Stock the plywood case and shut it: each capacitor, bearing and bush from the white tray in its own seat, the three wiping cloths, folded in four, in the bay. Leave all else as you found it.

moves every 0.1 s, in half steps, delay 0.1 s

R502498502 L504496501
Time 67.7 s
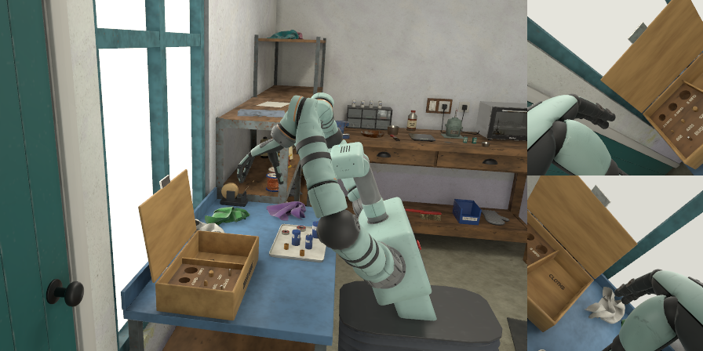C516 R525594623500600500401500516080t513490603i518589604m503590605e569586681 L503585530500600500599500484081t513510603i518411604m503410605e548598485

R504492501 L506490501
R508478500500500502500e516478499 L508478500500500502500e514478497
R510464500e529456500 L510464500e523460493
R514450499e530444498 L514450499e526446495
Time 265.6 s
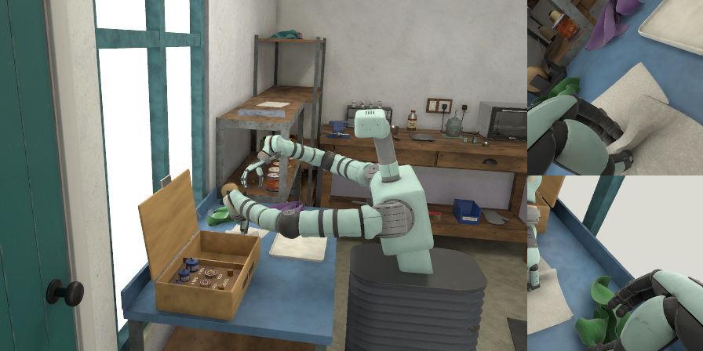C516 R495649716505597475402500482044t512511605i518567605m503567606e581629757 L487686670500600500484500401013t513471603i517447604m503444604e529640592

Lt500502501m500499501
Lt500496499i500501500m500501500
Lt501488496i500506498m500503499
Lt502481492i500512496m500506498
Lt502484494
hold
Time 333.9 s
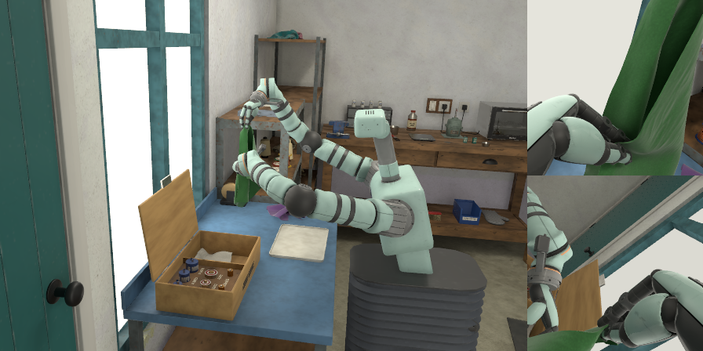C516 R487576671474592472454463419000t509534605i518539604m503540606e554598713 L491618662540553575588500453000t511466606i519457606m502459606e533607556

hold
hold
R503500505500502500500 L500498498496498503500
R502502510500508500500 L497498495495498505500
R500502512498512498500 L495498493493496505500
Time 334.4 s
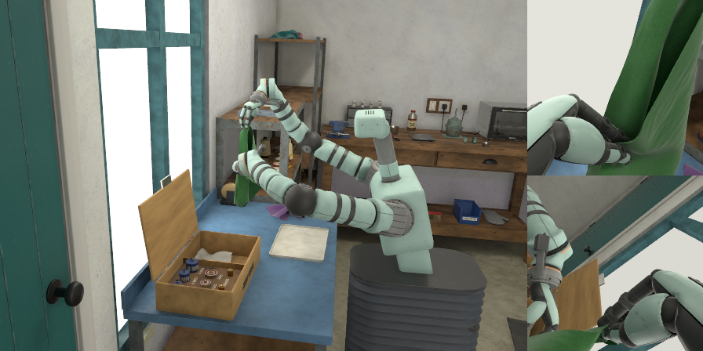C516 R487577672474592472452463421000t509534605i518539604m503540606e554599714 L490618662539555574588500453000t511466606i519457606m502459606e533606556

R499504515498512498500 L495498493491494506500
R497506515498514498500 L494498491489494508500
R497508515498516498500 L492498491490494510500
R495510517498518498500 L492498491490494510500
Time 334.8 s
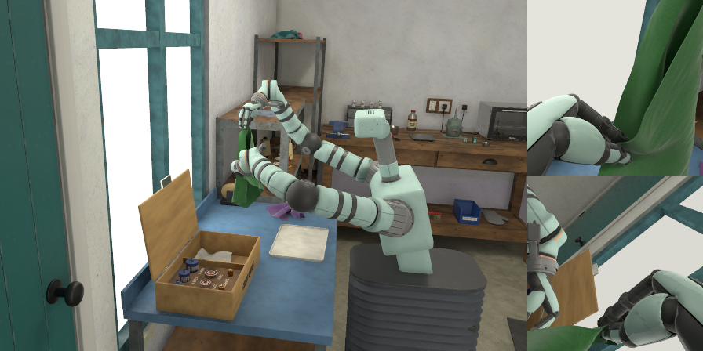C516 R485579675472592474443462427000t509534605i518539604m503540606e555602718 L488619660532562571590502457000t511466606i519457606m502459606e534602556

R496510519498518498500 L490498490488492511500
R496512521498518498500 L487496488486492511500e507478507
R496512521498520498500 L487494488486492511500e508476509
R496514519498522498500 L487492488486490511500
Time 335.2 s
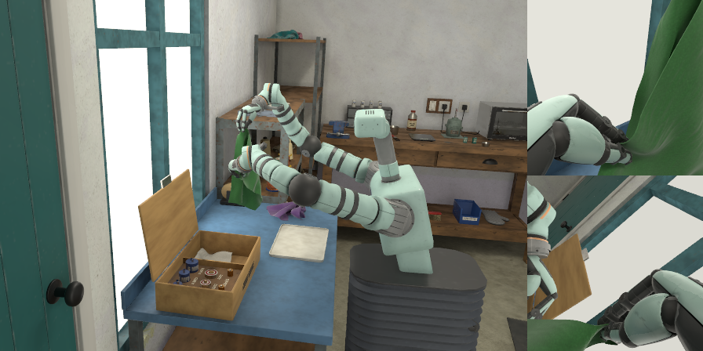C516 R484582680470592476433462437000t509534605i518539604m503540606e555605722 L484619657523571566592505462000t511466606i519457606m502459606e536597557

R494516522498522498500 L487494488486490513500
R494518520498522498500 L488492490484490513500
R494520520498524498500 L486492491484490513500
R494520520495524497500 L486490491484490513500
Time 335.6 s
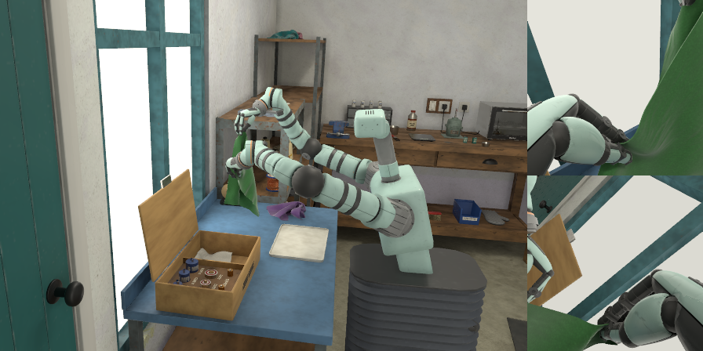C516 R481587684467592480422462451000t509534605i518539604m503540605e556609727 L480618655511580559594510468000t511466606i519458606m502459606e538592558

R494520520495524497500 L486490491484490513500
R493522518498524498500 L486488493482490514500
R493522516498524498500 L486488493482490514500
R493524516497524496500 L487488494484490513500
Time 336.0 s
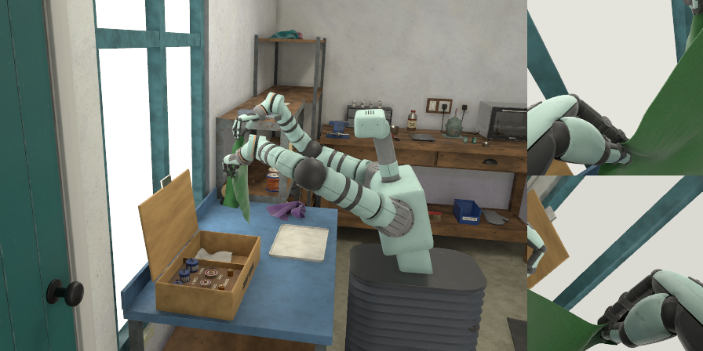C516 R479592689466592484414462467000t509534605i518539604m503540605e558613731 L476617653499587549595516474000t511466606i519458606m502459606e539587562

R493524516497524496500 L487488494484490513500
R494524513498524498500 L485486497484490513500
R494524511498522498500 L487486498486490513500
R494524509498522498500 L489486498486492511500
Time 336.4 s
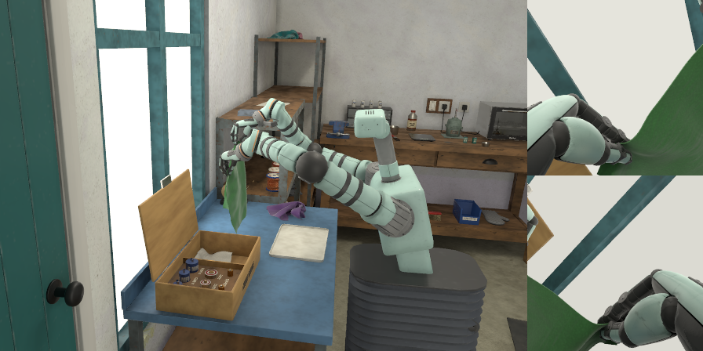C516 R477598692465593488408463484000t509534605i518539604m503539605e559615733 L472615652487592538595522479000t511466606i519458606m502459606e541584567

R494522509498522498500 L487486498486492511500
R494522509498520498500 L488488500486492511500
R493522507498518498500 L490488500488492513500
R495518505498518498500 L492488502488492511500
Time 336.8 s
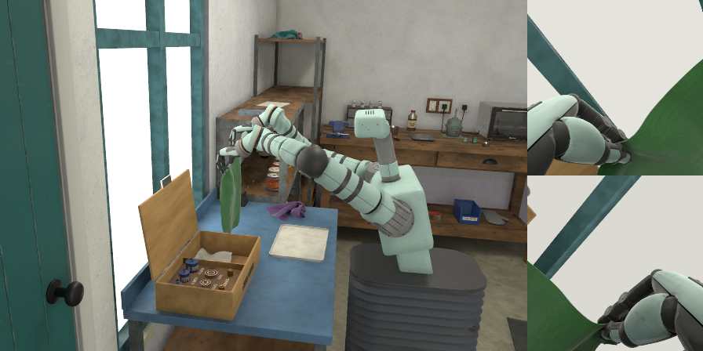C516 R475604694465593491407464499000t510535605i518539605m503539605e559617734 L469612651478594528594528482000t511466606i519458606m502459606e541582572

R495516503498518498500 L492488502489494508500
R496516503498516498500 L492488502491494508500
R496514501498512498500 L494490501492494510500
R496512501500510500500 L496490501491494508500
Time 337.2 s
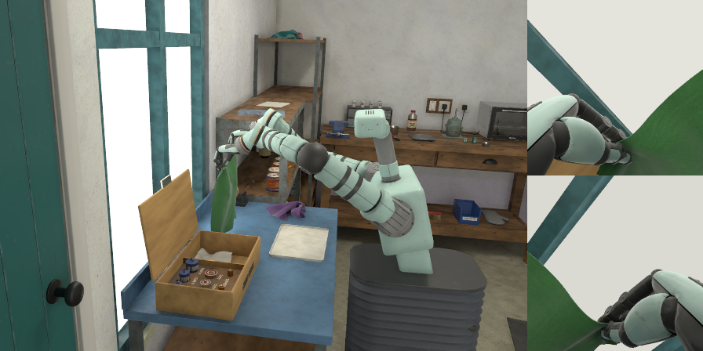C516 R473608695465593494407466510000t510535605i518539605m503539605e558618733 L466611652471594519593532484000t511466606i519458606m502459606e542580576

R498510500500510500500 L498492502493496505500
L500494500
R504498497500502500500
R504496497 L502496498
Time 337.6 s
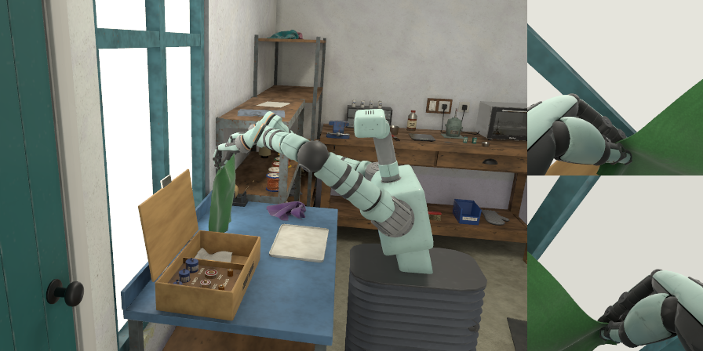C516 R473610696465593495407466515000t510535605i518540605m503539605e558619733 L465610652469594516593534484000t511466606i519458606m502459606e542580578

hold
hold
hold
R502498498 L504498497
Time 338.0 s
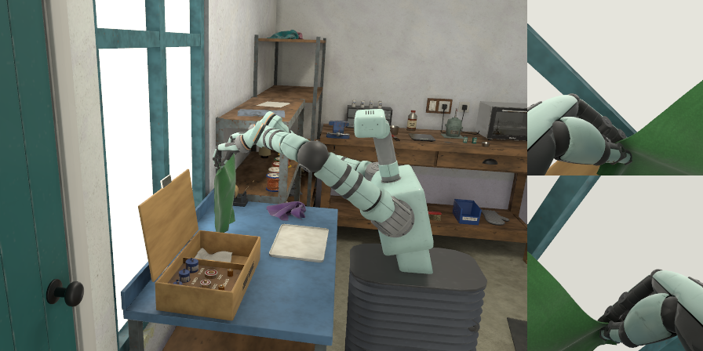C516 R473610696465593495407466515000t510535605i518540605m503539605e558619733 L465610652468594516593534484000t511466606i519458606m502459606e542580578

R501496496 Le501500506
Re500496498
R504496497
hold
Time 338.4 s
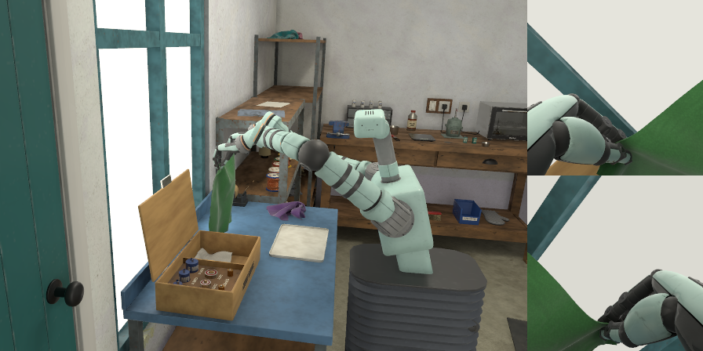C516 R472610695465593495407466515000t510535605i518540605m503539605e558618733 L465610652468594516593534484000t511466606i519458606m502459606e543579578

L502498498
hold
hold
hold
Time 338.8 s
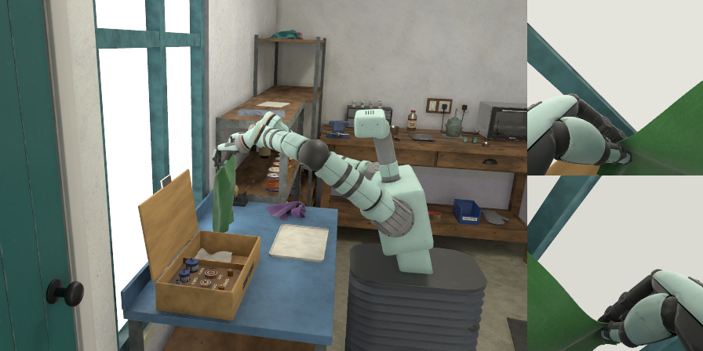C516 R472610695465593495407466515000t510535605i518540605m503539605e558618733 L465610652469594516593534484000t511466606i519458606m502459606e543579578

hold
hold
hold
hold
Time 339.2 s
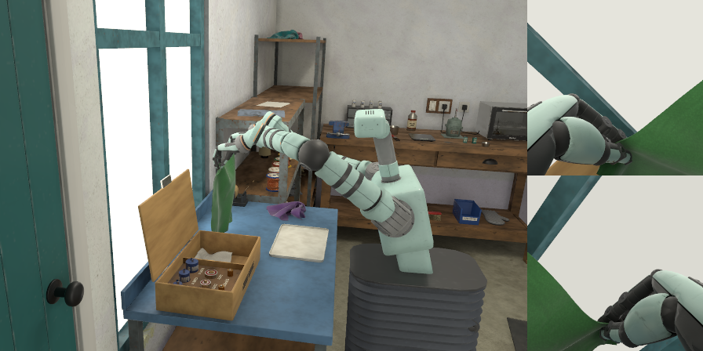C516 R472610695465593495407466515000t510535605i518540605m503539605e558618733 L465610652468594516593534484000t511466606i519458606m502459606e543579578

hold
hold
hold
hold
